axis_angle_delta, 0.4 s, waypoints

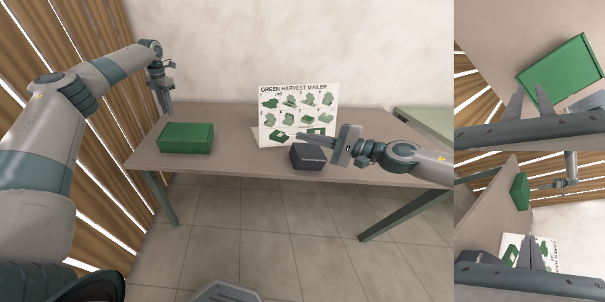R 651 -146 184, 51 83 -23, 35 5 94, 0. L 746 462 162, 0 1 -100, -26 -96 -1, 30. Base. Head 13 42. Camera 137 18 528, 72 17 -67, 23 -97 0

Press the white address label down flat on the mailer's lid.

right position: 1.1 17.0 -0.2; rotation: -0.48 0.66 0.58 1.1; gripper: 0.0
left position: 1.1 -4.6 0.0; rotation: -1.00 0.09 0.00 0.1
base: 0.0 0.0 0.0
